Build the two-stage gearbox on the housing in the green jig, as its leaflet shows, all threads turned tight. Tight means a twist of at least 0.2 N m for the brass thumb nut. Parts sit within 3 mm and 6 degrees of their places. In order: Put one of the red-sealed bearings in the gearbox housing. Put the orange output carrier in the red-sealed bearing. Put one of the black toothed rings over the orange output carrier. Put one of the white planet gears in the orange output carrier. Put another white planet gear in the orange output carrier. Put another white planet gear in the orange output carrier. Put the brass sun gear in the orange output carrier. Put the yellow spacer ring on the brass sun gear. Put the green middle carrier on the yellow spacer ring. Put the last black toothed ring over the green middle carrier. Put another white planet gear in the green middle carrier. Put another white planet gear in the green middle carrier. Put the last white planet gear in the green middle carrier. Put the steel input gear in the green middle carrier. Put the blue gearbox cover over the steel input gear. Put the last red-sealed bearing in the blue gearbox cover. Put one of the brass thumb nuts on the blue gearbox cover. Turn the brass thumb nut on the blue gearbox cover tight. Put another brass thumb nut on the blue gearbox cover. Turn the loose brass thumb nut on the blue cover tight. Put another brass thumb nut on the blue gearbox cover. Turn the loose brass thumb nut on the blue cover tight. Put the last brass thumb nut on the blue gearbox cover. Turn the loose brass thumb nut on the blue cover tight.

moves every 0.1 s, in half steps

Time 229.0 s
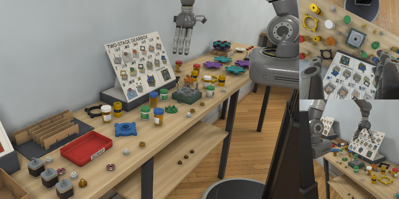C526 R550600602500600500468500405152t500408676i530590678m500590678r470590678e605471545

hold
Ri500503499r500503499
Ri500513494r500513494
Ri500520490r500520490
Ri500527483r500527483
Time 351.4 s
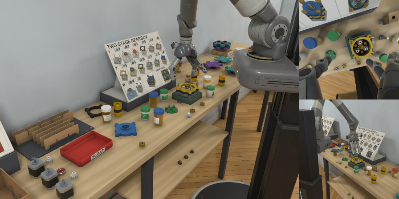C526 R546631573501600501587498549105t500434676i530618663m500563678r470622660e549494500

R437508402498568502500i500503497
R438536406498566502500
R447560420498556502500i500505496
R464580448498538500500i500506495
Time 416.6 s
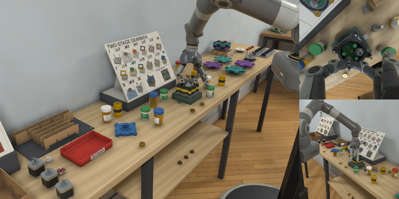C526 R556644582497600499598503520005t500484658i530606672m500513660r470597676e569524498

R500510502500498502500
R502512500
R502512500500500500500
R500510500
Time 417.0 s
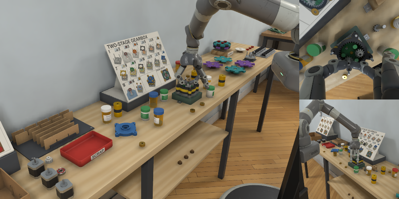C526 R556646582497600499598503520005t500484658i530606672m500513660r470597676e568525499

R498510500
R500506500
hold
hold
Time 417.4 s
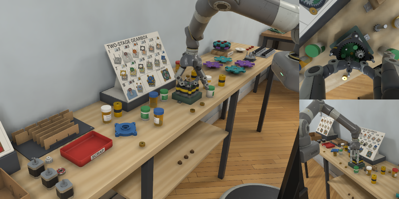C526 R556648582497600499598503520005t500484658i530606672m500512660r470597676e568526499

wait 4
Rt500502499i500501499m500498499
Rt500500499i500501500m500499500
Rt500498500i500501500m500502500
Rt500497500m500503500
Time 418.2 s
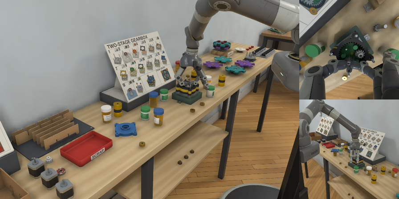C526 R556648582497600499598503520007t500483658i530606672m500513660r470597676e568526499

hold
Ri500503498m500503500r500505497
Ri500511492r500515491
Ri500510493r500520487
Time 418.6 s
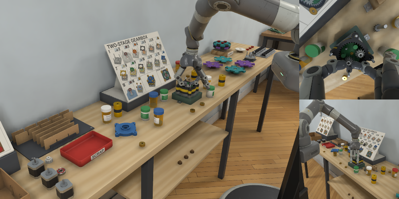C526 R556648582497600499598503520012t500481658i530608670m500516660r470602673e568526499

Ri500513490r500516489
Rr500513490
Ri500509492r500509493
Ri500505496r500506495
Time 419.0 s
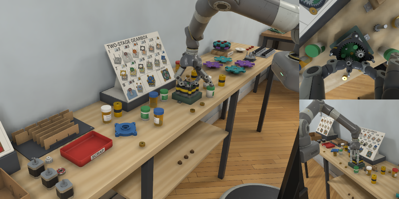C526 R556648582497600499598503520013t500481658i530620661m500517660r470622659e568526499

Ri500505496
R500486500i500505496m500501500
R500462500500500498500r500501499
R500434500
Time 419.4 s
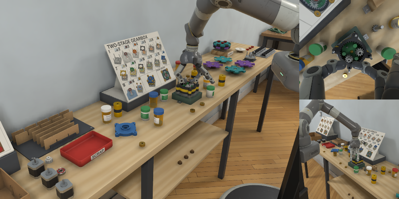C526 R556642582497600499598503520013t500481658i530624657m500517660r470624657e569523499

R500416500501500496500
R500416500e520462478
R500432500e517472485
R500458500499500496500e511480494
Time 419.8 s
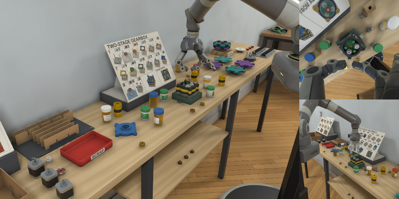C526 R556625582499600500598501520014t500481658i530625657m500518660r470624657e574515494

hold
hold
hold
hold
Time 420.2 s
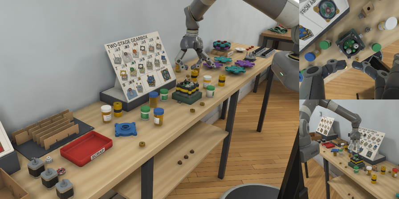C526 R556625582500600500598500520014t500481658i530625657m500518660r470624657e574514494

B500500504
B500500515
B500500532
R499498496 B500500547
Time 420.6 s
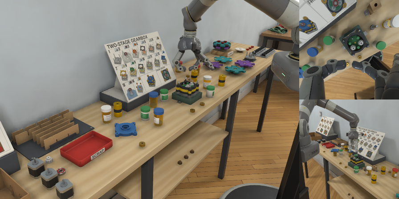C526 R551625574500600500596500527014t500481658i530625657m500518660r470624657e575514490

B500500557
R500500498 B500500564
B500500568
R500500498 B500500567
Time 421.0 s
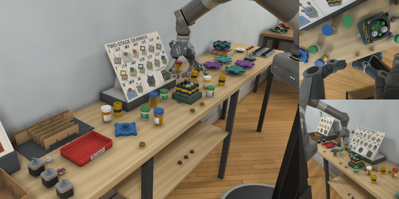C526 R540625548500600500589500545014t500481658i530625657m500518660r470624657e580514471

B500500561
B500500551
R501500504 B500500537
B500500522
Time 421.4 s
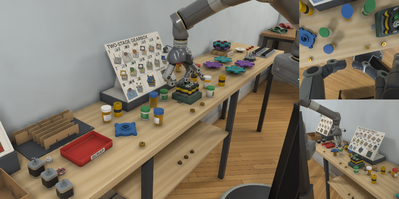C526 R536625530500600500582500557014t500481658i530625657m500518660r470624657e587514456

B502500508
R499500504 B509500500
R498500502 B520500498
B532500499
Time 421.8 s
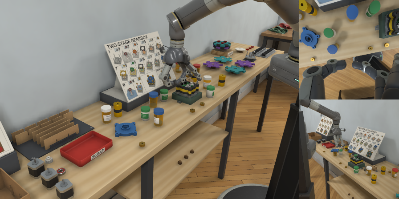C526 R530624527500600500582500558014t500481658i530625657m500518660r470624657e583513454

B543500499
B552500499
B558500500
B561500500
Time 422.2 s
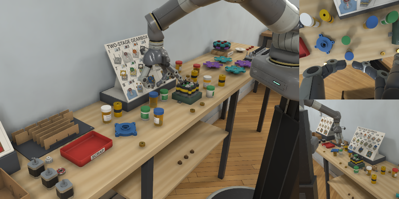C526 R510624522500600500582500558014t500481658i530625657m500518660r470624657e562513449

B563500499
B562500499
B559500500
B553500500
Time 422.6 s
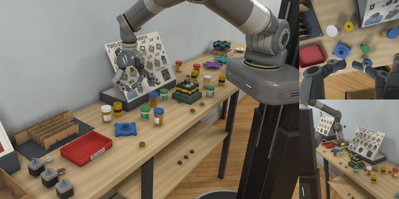C526 R481625514500600500582500558014t500481658i530625657m500518660r470624657e536514442

B545500500
B536500500
B525500500
B512500499
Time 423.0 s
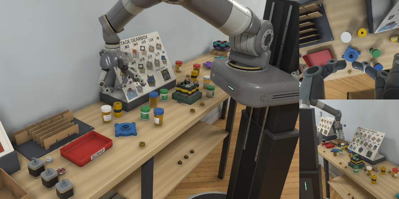C526 R467625510501600500582499557014t500481658i530625657m500518660r470624657e520514438

hold
hold
hold
hold
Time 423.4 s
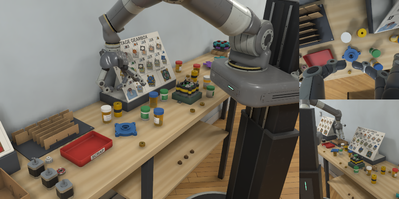C526 R468624511500600500582500557014t500481658i530625657m500518660r470624657e519514438

hold
hold
hold
hold
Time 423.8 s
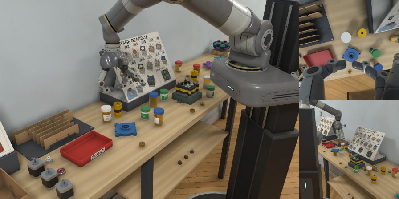C526 R468625511500600500582500557014t500481658i530625657m500518660r470624657e519514438

R524500496
R549500489
R568498485
R578498483
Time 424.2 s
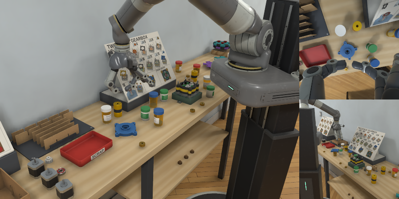C526 R479624508500600500582500557014t500481658i530625657m500518660r470624657e524510435

R566500486
R549500489
R525500493
hold
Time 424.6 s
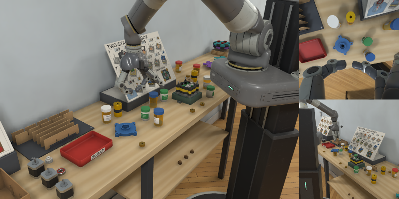C526 R488624506500600500582500557014t500481658i530625657m500518660r470624657e530505432

hold
hold
hold
B500500497
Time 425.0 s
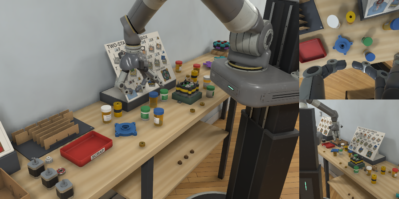C526 R488624506500600500582500557014t500481658i530625657m500518660r470624657e529505432

B500500492
B500500486
B500500480
R500500502 B500500475
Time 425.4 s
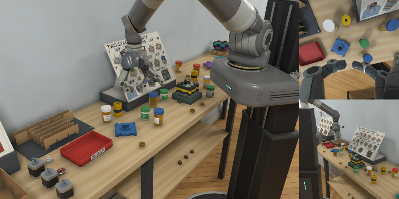C526 R489624512500600500585500553014t500481658i530625657m500518660r470624657e527506435

B500500469
B500500464
B500500459
B500500454
